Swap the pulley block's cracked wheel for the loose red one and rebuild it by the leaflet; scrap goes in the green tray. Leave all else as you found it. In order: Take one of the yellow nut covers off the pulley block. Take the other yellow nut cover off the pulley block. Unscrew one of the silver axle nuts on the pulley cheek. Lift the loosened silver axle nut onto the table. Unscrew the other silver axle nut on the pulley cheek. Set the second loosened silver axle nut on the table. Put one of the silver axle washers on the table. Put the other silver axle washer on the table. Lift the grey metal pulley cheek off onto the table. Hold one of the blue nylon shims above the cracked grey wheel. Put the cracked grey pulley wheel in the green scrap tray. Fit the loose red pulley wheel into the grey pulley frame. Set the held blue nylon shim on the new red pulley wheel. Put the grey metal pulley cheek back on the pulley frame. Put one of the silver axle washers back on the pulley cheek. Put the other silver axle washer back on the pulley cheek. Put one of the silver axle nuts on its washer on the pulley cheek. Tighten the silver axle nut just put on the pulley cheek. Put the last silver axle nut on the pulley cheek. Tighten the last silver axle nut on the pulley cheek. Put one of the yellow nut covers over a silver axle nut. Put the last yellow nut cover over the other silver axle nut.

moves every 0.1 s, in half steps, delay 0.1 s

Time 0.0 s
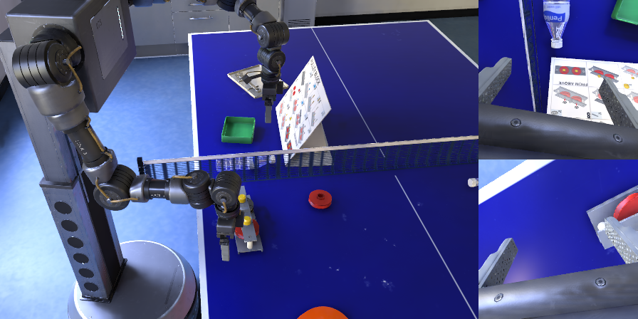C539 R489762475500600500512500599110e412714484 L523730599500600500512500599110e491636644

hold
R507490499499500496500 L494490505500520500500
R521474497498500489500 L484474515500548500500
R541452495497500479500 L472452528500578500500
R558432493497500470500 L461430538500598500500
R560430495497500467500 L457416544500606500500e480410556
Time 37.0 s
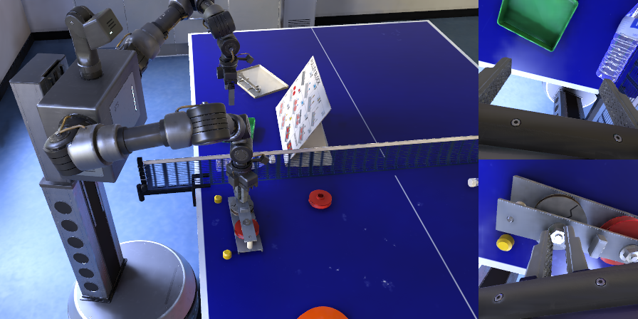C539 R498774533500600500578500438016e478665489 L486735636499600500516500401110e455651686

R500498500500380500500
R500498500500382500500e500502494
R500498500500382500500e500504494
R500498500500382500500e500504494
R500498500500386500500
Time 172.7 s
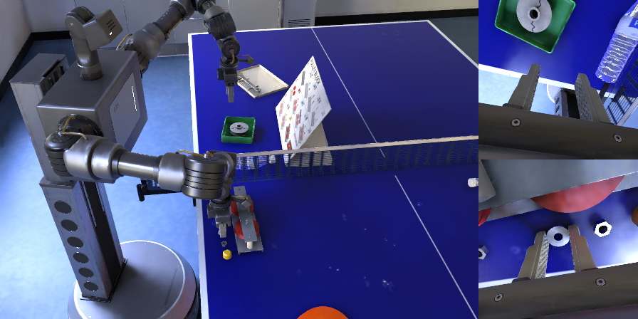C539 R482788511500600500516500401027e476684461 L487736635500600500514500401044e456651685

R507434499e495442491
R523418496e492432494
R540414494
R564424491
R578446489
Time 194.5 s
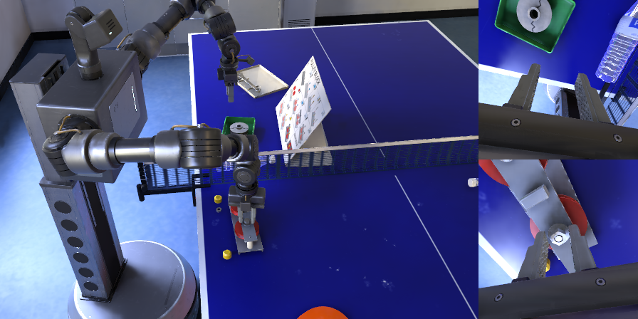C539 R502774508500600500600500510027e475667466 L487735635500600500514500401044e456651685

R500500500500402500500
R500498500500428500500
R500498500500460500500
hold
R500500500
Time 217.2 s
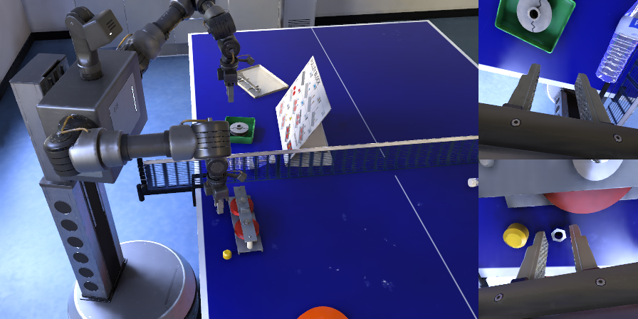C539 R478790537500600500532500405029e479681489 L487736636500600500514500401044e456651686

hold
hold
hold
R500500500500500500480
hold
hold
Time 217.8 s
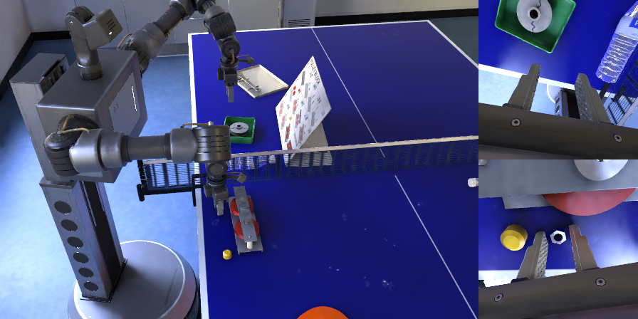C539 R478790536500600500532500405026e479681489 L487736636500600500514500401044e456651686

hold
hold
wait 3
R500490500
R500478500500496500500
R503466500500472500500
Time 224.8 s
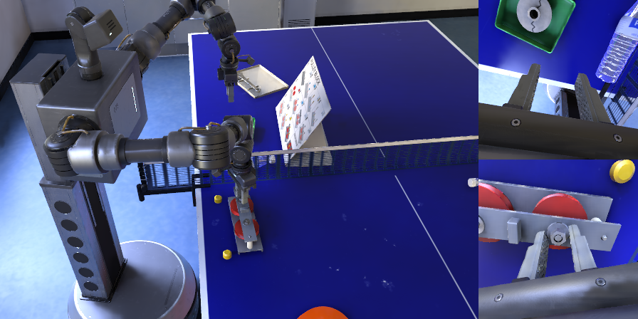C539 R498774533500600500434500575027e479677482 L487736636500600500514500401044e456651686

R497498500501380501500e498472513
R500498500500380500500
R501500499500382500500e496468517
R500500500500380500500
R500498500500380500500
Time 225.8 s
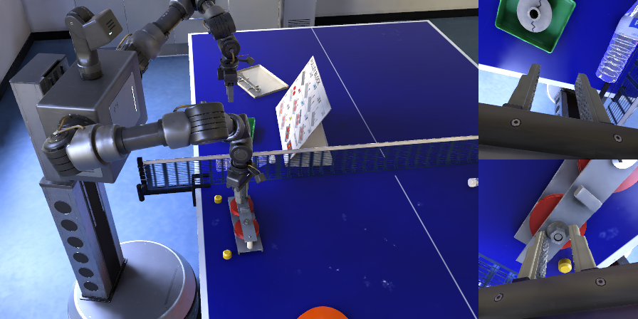C539 R498773533500600500467500406027e477666489 L487736636500600500514500401044e456651686

R501498499500380500500e500500497
R500498500500380500500
R499500499501380501500e502506496
R500500500500380500500e500500497
R500500500500380500500e502506496
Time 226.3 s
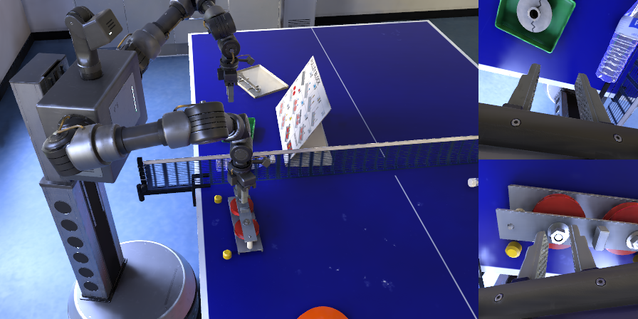C539 R498773533500600500557500418027e477665489 L487736636500600500514500401044e456651686

R500500500500380500500e500500497
R500500500500380500500e500500500
R500500500500378500500e500500497
R500498500500380500500
R500498500500382500500e500500500
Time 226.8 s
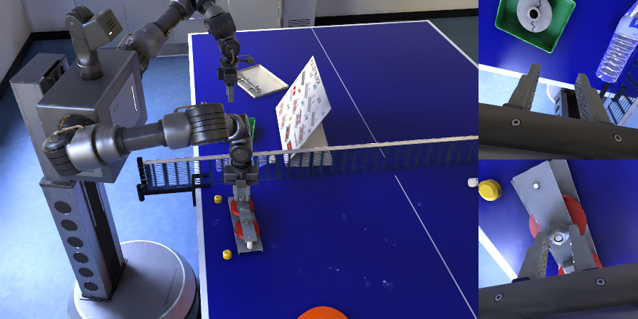C539 R498773533500600500598500519027e477665489 L487736636500600500514500401044e456651686

R500500500500386500500
R499502499501402501500
R500498500500428500500
R499498501500460500500
hold
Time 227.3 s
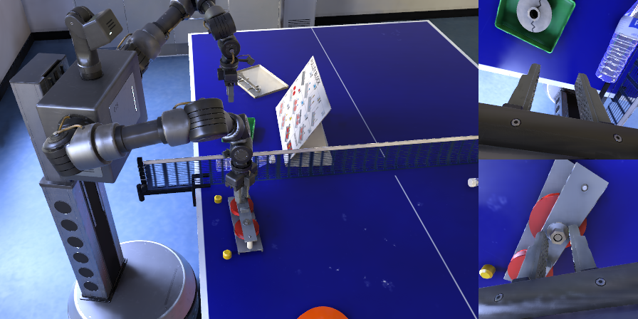C539 R498773533500600500560500580027e476663490 L487736636500600500514500401044e456651686

R499500499
R499500499500502500482
R500500500
R500500500500500500500
hold
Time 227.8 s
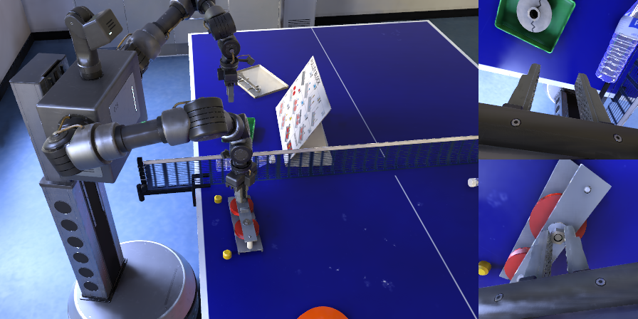C539 R498773533500600500559500580017e476663490 L487736635500600500514500401044e456651686

hold
R500500500
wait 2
R500500500500546500500
R500500500500592500500
R500500500500616500500
R500500500500618500500
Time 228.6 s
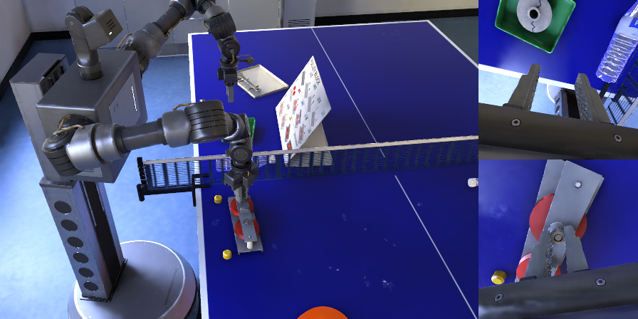C539 R498773533500600500581500559016e477665489 L487736636500600500514500401044e456651686

R500500500500618500500
R500500500500618500500
R500500500501618499500
R500500500501618499500e502522485
R499500499500620500500
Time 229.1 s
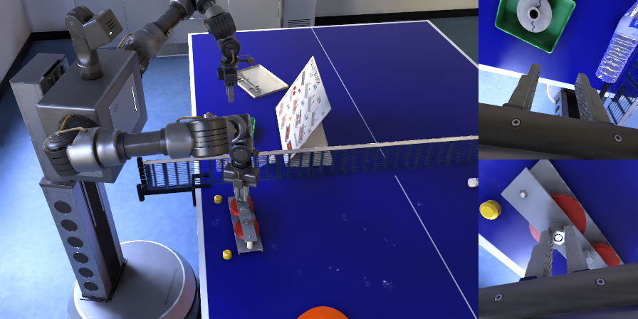C539 R498773533500600500587500451016e478674483 L487736636500600500514500401044e456651686

R499500499500620500500
R499500499500620500500
R499500499500618500500e502522493
R499500501500620500500e502508496
R499500501500618500500
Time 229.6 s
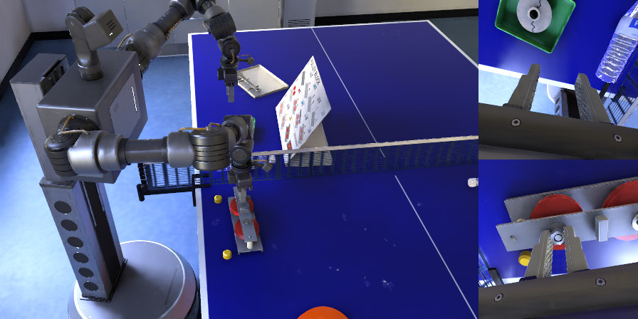C539 R498773533500600500502500400016e479679481 L487735635500600500514500401044e456650686

R499500501500618500500e500500500
R499500501500620500500e500500500
R499500501500618500500e500494500
R499500501500618500500e500502503
R499500501500620500500e500494503
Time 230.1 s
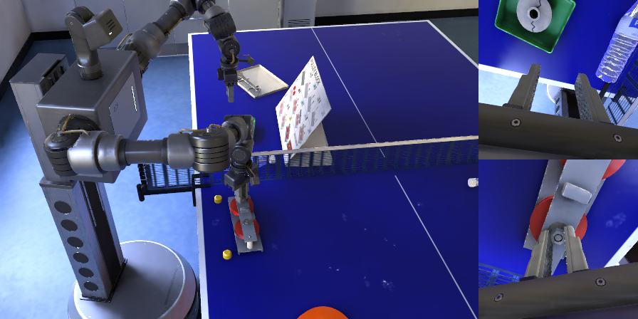C539 R498773533500600500415500447016e479680481 L487736635500600500514500401044e456651686

R499500501500620500500e500504500
R499500501500618500500e500496500
R499500501500620500500e500502500
R500500500500620500500e500500500
R500500500500616500500e500502500
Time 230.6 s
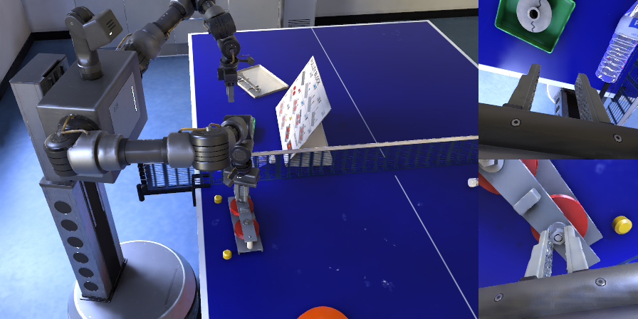C539 R498773533500600500407500537016e479679481 L487736635500600500514500401044e456651686

R500500500500596500500
R500500500500570500511
R500500500501540499500
hold
R500500500500502500500
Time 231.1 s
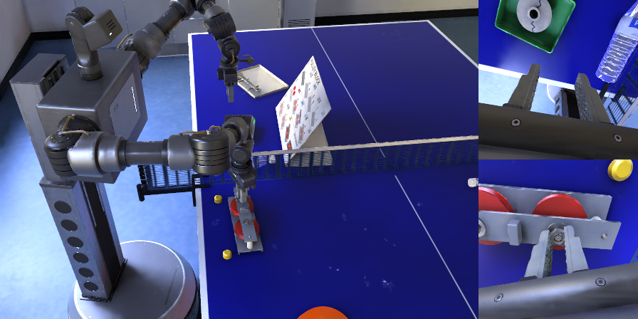C539 R498773533500600500457500590027e479682480 L487736635500600500514500401044e456651686

hold
hold
hold
R500500500500454500500
R500500500500408500500e500474506
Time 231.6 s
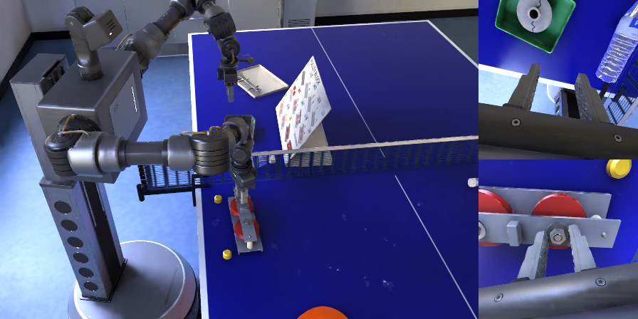C539 R498774533500600500455500589027e479681481 L487736636500600500514500401044e456651686

R500500500500382500500
R499500499500380500500
R499500499500380500500e497470511
R500498500500382500500
R500498500500380500500
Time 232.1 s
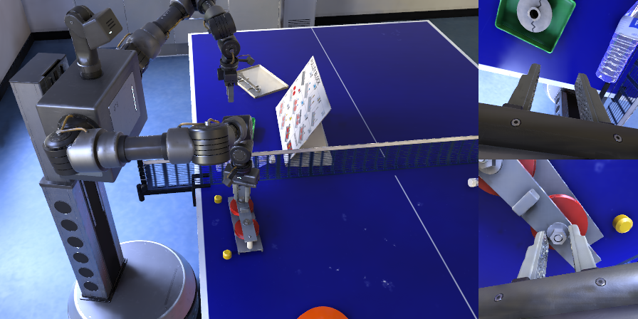C539 R498774533500600500400500509027e478673484 L487736635500600500514500401044e456651686

R500498500500380500500e496472517
R499500499500380500500
R500500500500380500500
R500500500500380500500e493468519
R500498500500380500500e497482511
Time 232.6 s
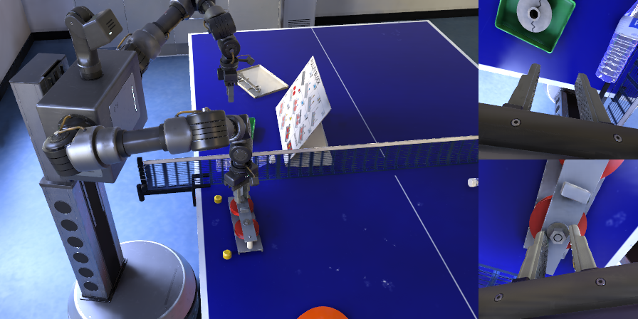C539 R498774533500600500442500419027e477667488 L487736635500600500514500401044e456651686

R500498500500380500500
R500500500500380500500e500500497
R500500500500382500500e500504494
R499500499500382500500
R500500500500380500500e500502497
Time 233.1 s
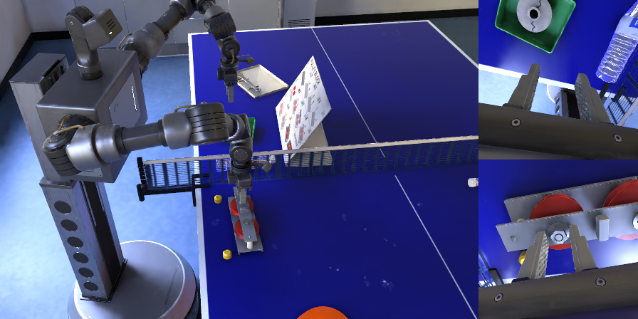C539 R498774533500600500541500409027e477665489 L487736635500600500514500401044e456651686

R500500500500380500500
R500500500501380501500e502504496
R500498500500380500500e500498500
R499500499500380500500e500502497
R500500500500380500500e500502497
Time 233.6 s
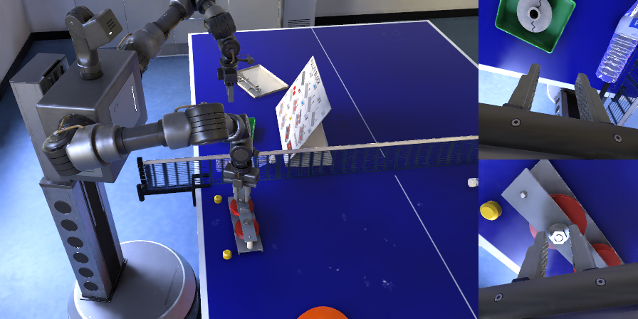C539 R498774533500600500600500491027e477665489 L487736635500600500514500401044e456651686

R500500500500382500500e500500500
R500500500500384500500e500500497
R500500500500404500500
R500500500500428500500
R500500500500460500500
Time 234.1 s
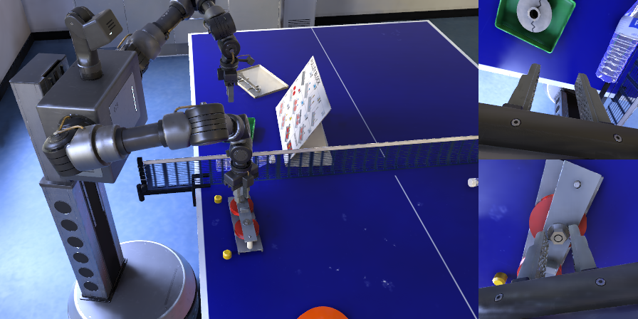C539 R498774533500600500566500575027e477665489 L487736635500600500514500401044e456651686

hold
hold
R499500499500500500482
hold
hold
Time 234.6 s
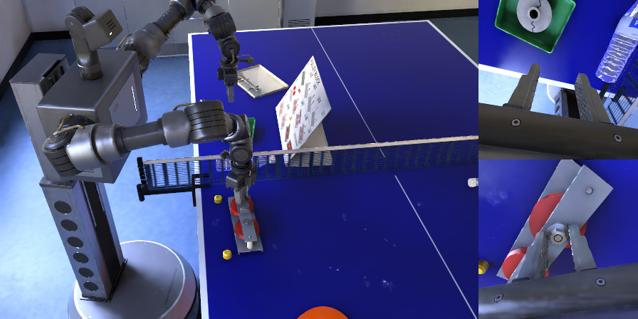C539 R498774533500600500557500582022e477664489 L487736635500600500514500401044e456651686

hold
hold
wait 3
R500500500500546500500
R500500500500594500500
R500500500500618500500
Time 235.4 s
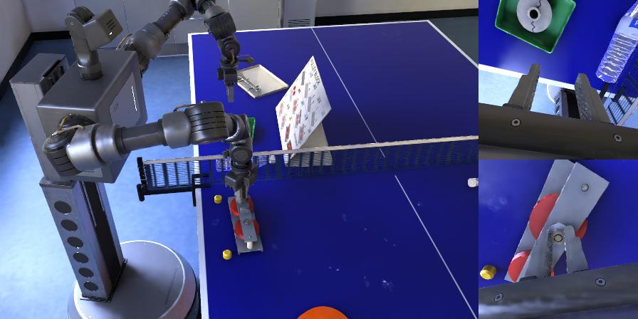C539 R498774533500600500579500561016e477667488 L487736636500600500514500401044e456651686

R500500500500618500500
R500500500500618500500
R500500500500620500500
R500500500500620500500
R500500500500620500500
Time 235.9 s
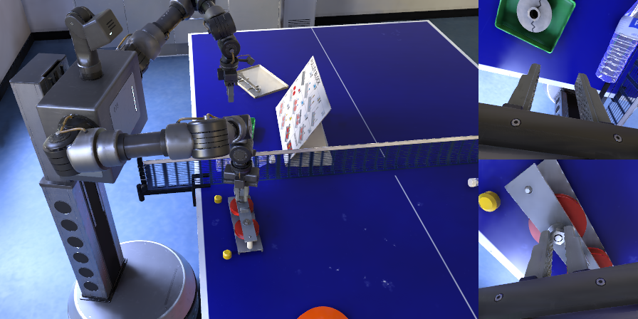C539 R498774533500600500593500463016e478674483 L487736636500600500514500401044e456651686

R500500500500620500500
R500500500500620500500
R500500500500620500500e500510494
R500500500500618500500
R500500500499618499500e500498503
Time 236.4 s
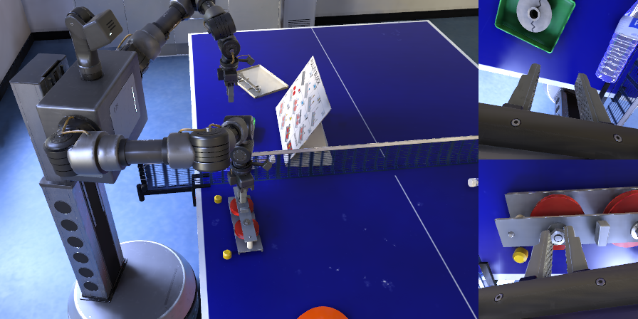C539 R498774533500600500514500401016e479680481 L487736635500600500514500401044e456651686

R500500500499618499500e500494500
R500500500500620500500
R500500500500620500500e500502503
R500500500500622500500e500498503
R500500500500620500500e500494506
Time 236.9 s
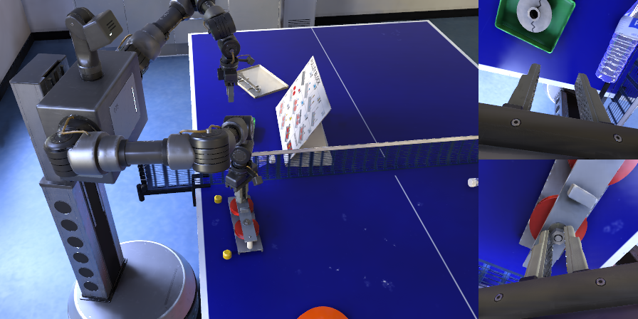C539 R498774533500600500421500438016e479680481 L487735635500600500514500401044e456651686

R500500500500620500500e500502500
R500500500500620500500e500498500
R500500500500618500500e500498500
R500500500500620500500e500496500
R500500500500620500500
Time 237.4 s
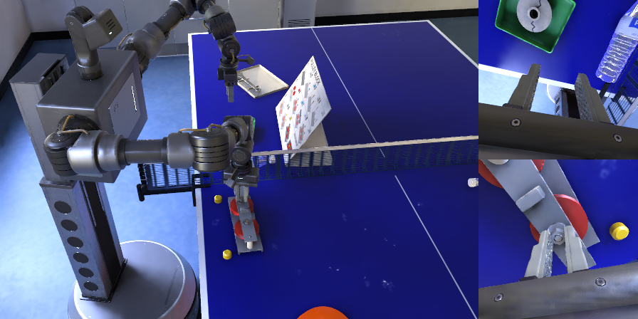C539 R498774533500600500407500538016e479679481 L487736636500600500514500401044e456651686

R500500500500616500500e500502500
R500500500500596500500
R500500500500570500511e500500500
R500500500500538500500
R500500500500516500500
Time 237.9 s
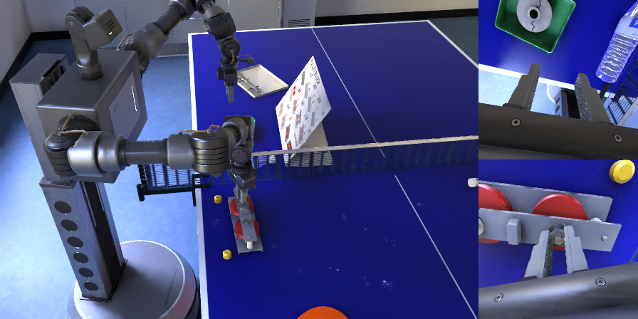C539 R498774533500600500456500590026e479680481 L487736636500600500514500401044e456651686

hold
hold
hold
R500498500500452500500
R500498500500406500500
R500500500500384500500e498468513
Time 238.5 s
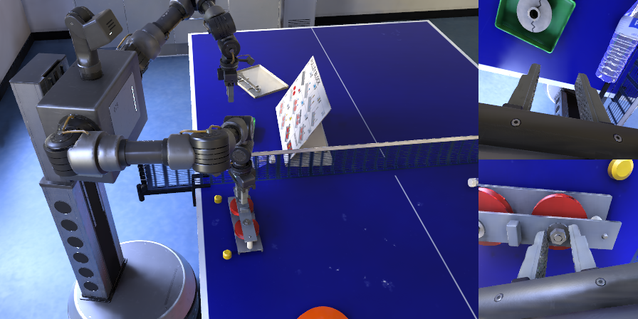C539 R498774533500600500440500580027e479679481 L487736635500600500514500401044e456651686

R499500501500382500500
R499498501500380500500
R500498500500380500500
R500500497500382500500e496470514
R501500499500380500500
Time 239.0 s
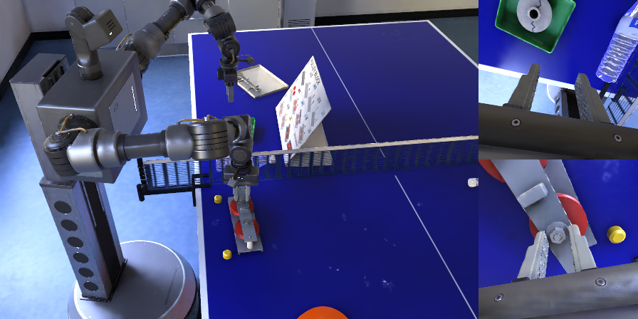C539 R498774533500600500401500489027e478671485 L487736636500600500514500401044e456651686

R499500501500380500500
R499500501500380500500e493468519
R500498500500382500500e495478512
R500498500500380500500
R500500500500380500500e500502497
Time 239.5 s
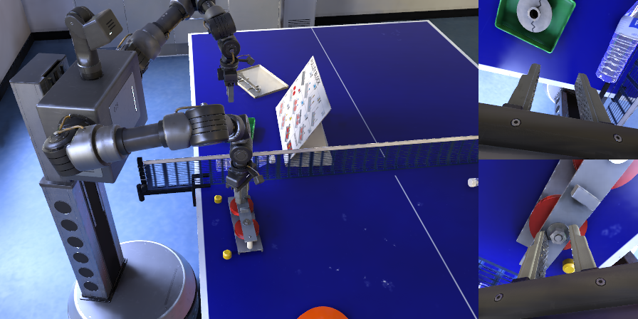C539 R498774533500600500451500413027e477666489 L487736636500600500514500401044e456651686

R501500499500380500500
R500500497501380501500e502504493
R500498500500380500500e502504493
R500500500500382500500
R500500500500382500500e499496501
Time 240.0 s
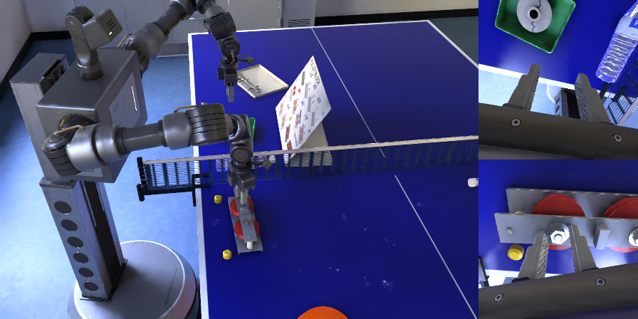C539 R498774533500600500560500420027e477666489 L487736636500600500514500401044e456651686

R500500500500380500500e499496499
R500500500500380500500e500502494
R500500500500380500500e500500497
R500500500501380501500e500500497
R500500500500382500500e500502497
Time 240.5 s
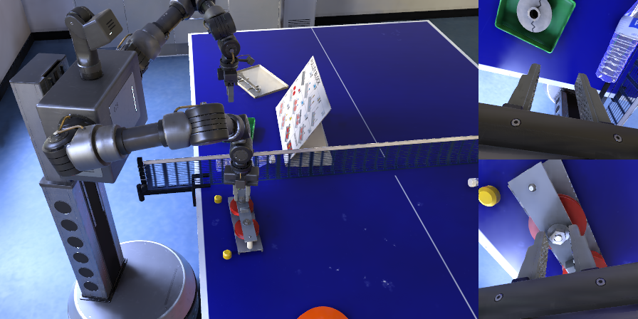C539 R498774533500600500599500512027e477666489 L487736635500600500514500401044e456651686

R500500500500384500500e500500500
R499500499500404500500
R500498500500430500500
R500500500500460500500
R499500501
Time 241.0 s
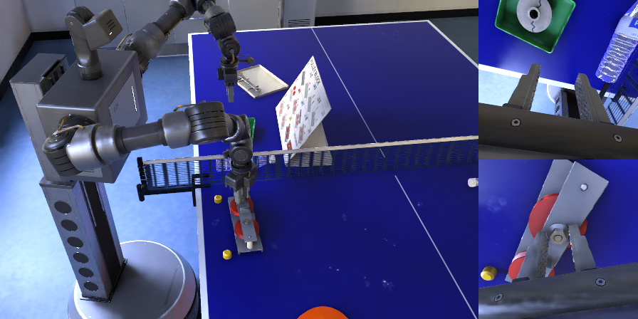C539 R498774533500600500559500581027e477664490 L487736635500600500514500401044e456651686

hold
R499500499500502500482
hold
hold
hold
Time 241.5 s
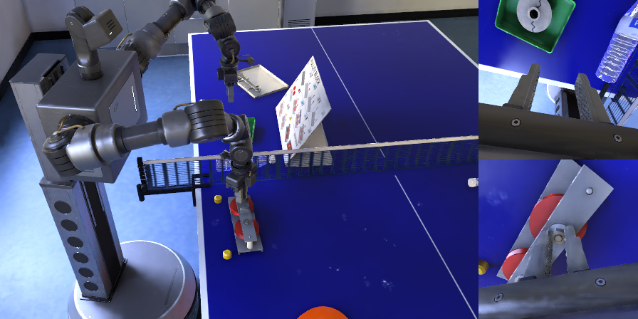C539 R498774533500600500557500582016e477664490 L487736636500600500514500401044e456651686

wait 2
R500500500500546500500
R500500500500592500500
R500500500500618500500
R500500500500620500500
R500500500500620500500
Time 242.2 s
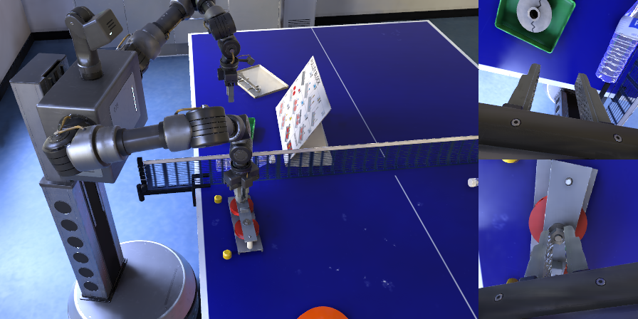C539 R498774533500600500594500534016e478669486 L487736635500600500514500401044e456651686

R500500500500618500500
R500500500500620500500
R500500500500620500500
R500500500500620500500
R500500500501620499500e502524485
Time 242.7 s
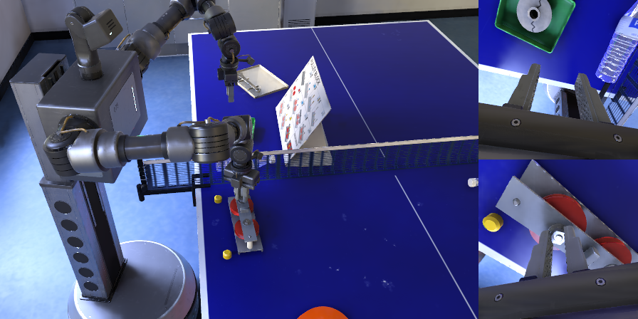C539 R498774533500600500577500436016e479678482 L487736636500600500514500401044e456651686

R500500500501620499500
R500500500500620500500e500506497
R500500500500618500500
R500500500500620500500e500494500
R500500500500618500500
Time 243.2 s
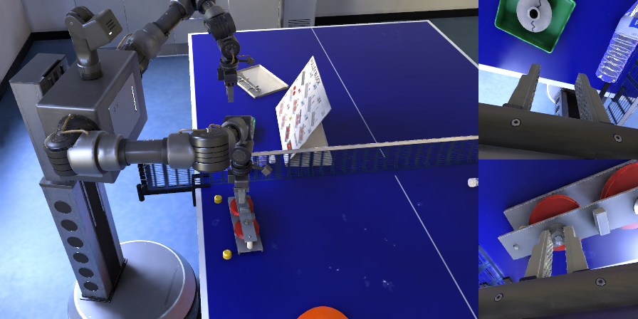C539 R498774533500600500482500402016e479680481 L487736636500600500514500401044e456651686

R500500500500620500500e500496503
R500500500500620500500e500500497
R500500500500620500500e500496500
R500500500500620500500e500500497
R500500500500620500500e500498500
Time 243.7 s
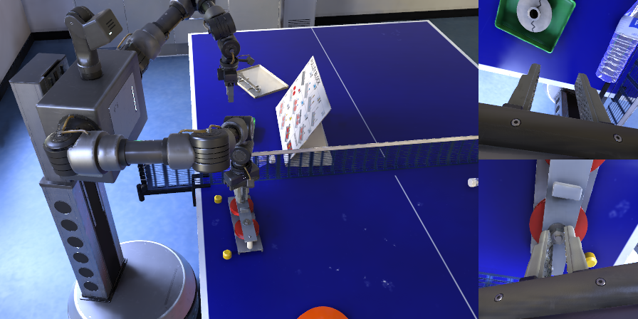C539 R498774533500600500406500466016e479680481 L487735636500600500514500401044e456651686

R500500500500620500500e500500497
R500500500500620500500e500498500
R500500500500620500500e500498500
R500500500500616500500
R500500500500596500500e500500500
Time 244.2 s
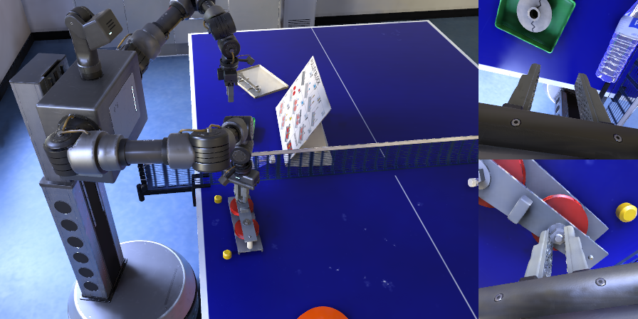C539 R498774533500600500417500556016e479680481 L487735636500600500514500401044e456651686

R500500500500572500511
R500500500500538500500e500494503
R500500500500514500500
hold
hold
